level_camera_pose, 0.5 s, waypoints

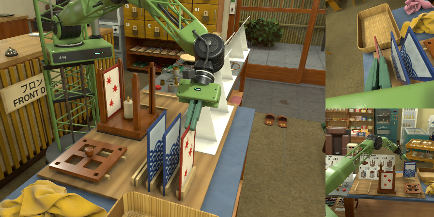R 70 370 631, -27 67 -69, -93 0 37, 3. Base. Camera 566, 0 43 90, 100 -1 0
R518592408473567431407500537003 B500500500

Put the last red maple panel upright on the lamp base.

R516555419478566428406505533000
